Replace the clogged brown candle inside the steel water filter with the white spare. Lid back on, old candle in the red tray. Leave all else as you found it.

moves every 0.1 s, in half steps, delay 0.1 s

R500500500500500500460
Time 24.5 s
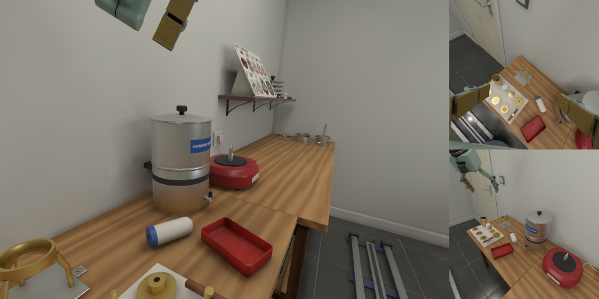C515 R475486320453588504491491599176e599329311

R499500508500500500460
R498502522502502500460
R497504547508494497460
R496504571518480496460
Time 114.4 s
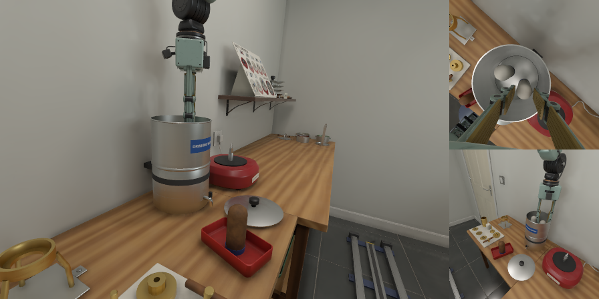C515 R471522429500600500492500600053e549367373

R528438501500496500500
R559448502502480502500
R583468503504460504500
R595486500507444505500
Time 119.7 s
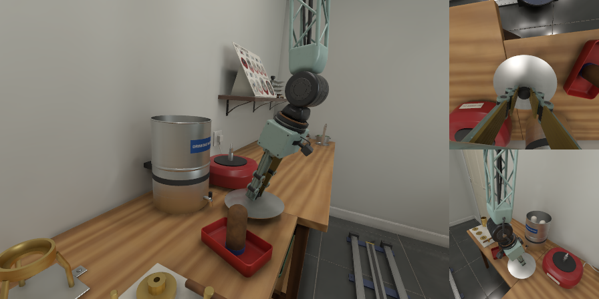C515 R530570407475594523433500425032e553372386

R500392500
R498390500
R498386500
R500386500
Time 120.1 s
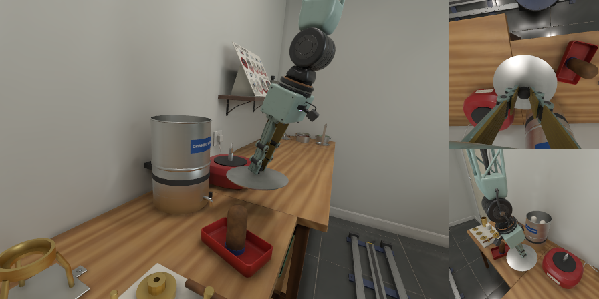C515 R530546407475594523433500425032e571351370

R498388502
R492388503
R482390504
R465394508500496500500
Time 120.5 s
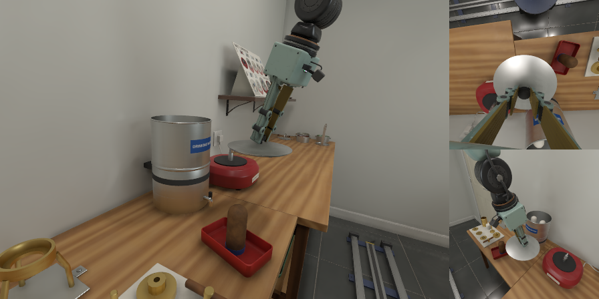C515 R529525407475594522433500425032e586340357

R447404512502494500500
R425422514502492502500
R407438518500492504500
R396462522500492504500
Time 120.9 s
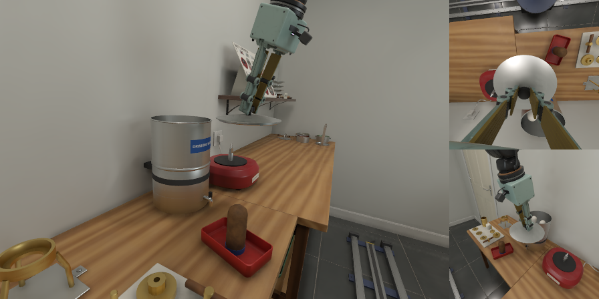C515 R517505410475594522437501423032e595334345

R390480520500492504500
R386492521502492504500
R388498522502492504500
R386502523501492506500
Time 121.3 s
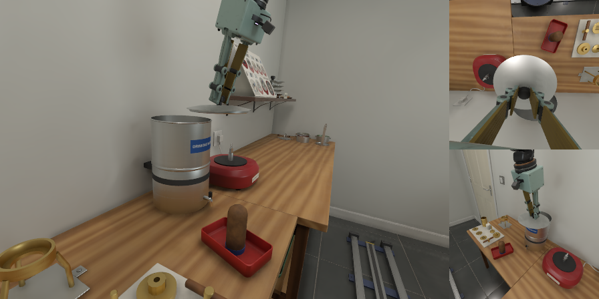C515 R491501415475595520441501419032e582339349

R390502522501492506500
R405502518501492506500
R423504514
R453512509503498506500
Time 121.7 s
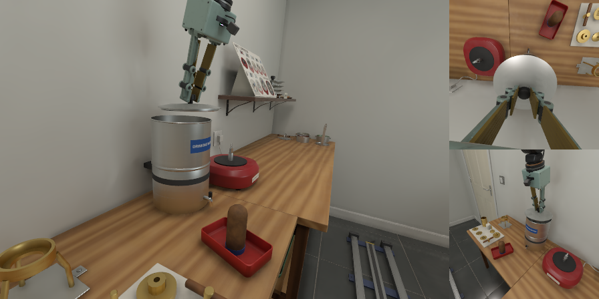C515 R472501419474595518445500416032e572345353

R480520504
R496516502
hold
hold
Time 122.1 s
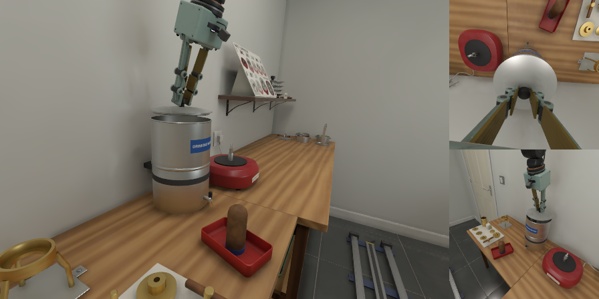C515 R467504420471594519445500416032e567348355

hold
R500510500
R500518500
R500524500
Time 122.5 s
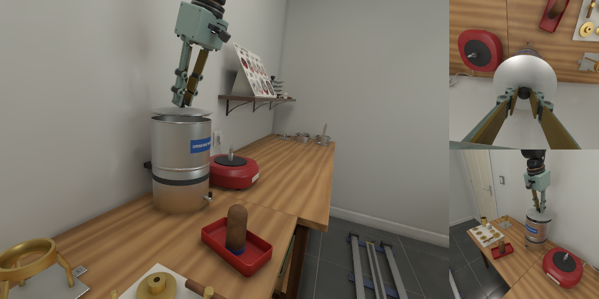C515 R467506420471594519445500416032e567348356

R500522500
R500518500
R500516500500500500529
hold
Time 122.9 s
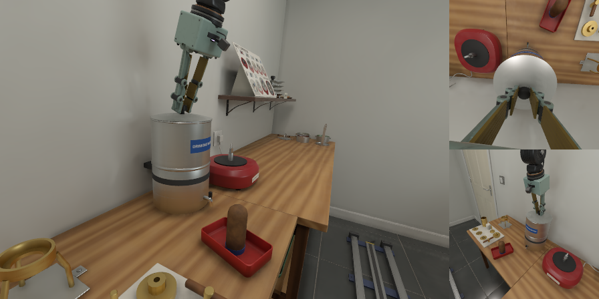C515 R467510420471594519445500416032e564350357

hold
hold
R500500500
hold
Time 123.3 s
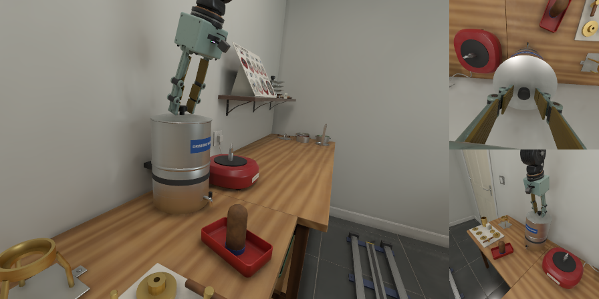C515 R467511420471594519445500416061e564350357

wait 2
R502490500
R506474497
R517452488
R528438481
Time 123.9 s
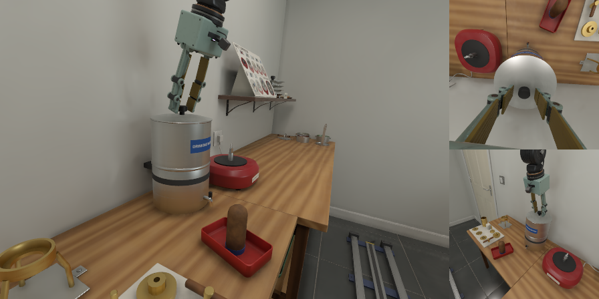C515 R468509420471594519445500416061e565349356

R549436468
R562444459
R566450457
R560458461
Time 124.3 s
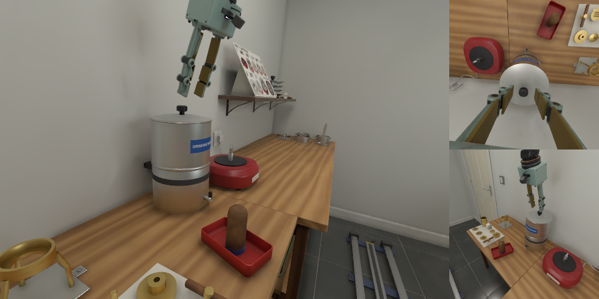C515 R477496413471594519445500416061e578341348

R543472473
R526484483
R510494495
R504498498
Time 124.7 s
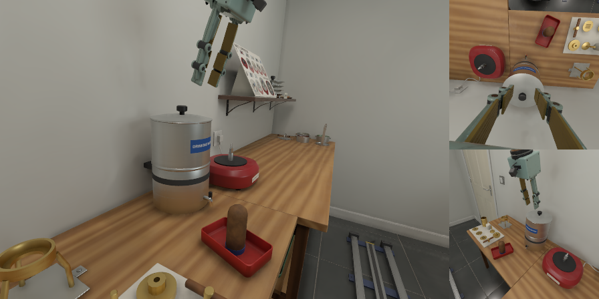C515 R487489407471594519445500416061e589335341

hold
hold
hold
hold
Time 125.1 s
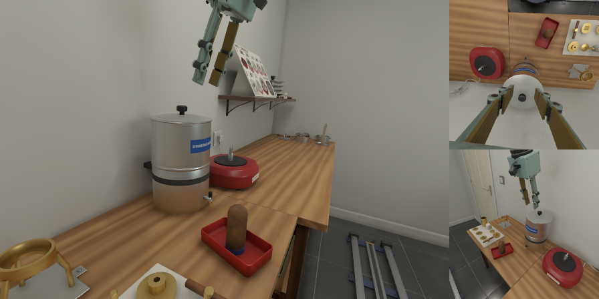C515 R487489407471594519445500416061e589335341

hold
hold
hold
hold
